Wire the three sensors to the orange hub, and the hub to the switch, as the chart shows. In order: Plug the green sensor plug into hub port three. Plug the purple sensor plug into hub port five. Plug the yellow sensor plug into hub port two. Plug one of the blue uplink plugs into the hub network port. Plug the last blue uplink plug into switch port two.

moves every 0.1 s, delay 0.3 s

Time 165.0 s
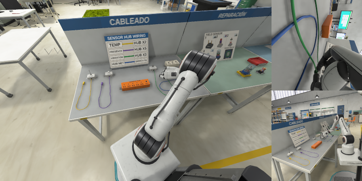C551 R572651435492557582400500490000t524553654i526581656m509563590r486559580l469559573e557549324

R473454490486510509500t501506497i501494497
R468460488484510511500t501508497i501493497
R462469485482511513500t501508496i501492496
R457480483481511514500t502509496i502491496
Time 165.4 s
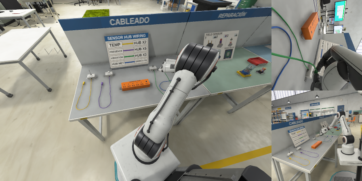C551 R563633431496569572401489505000t524552654i526581656m509564589r486561579l469559572e545538315

R455489482480510514500
R455495482480509514500t502510496
R454498482480509514500t501510496
R454498481479509513500
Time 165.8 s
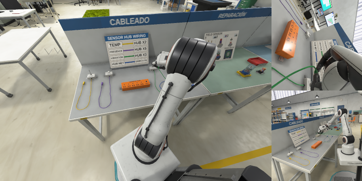C551 R545624423491586550407474528000t524552654i526581656m509564589r486561579l469559572e535532306

R455499481479509512500
R454499481479509512500
R455499482479509511500
R458503484478510510500
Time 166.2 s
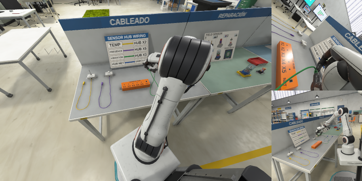C551 R524624413479595522419470550000t524553654i526581657m509564589r486561579l469559572e529529302

R463511486478510509500
R468518488478510509500
R475523491479509508500
R483525493482508506500
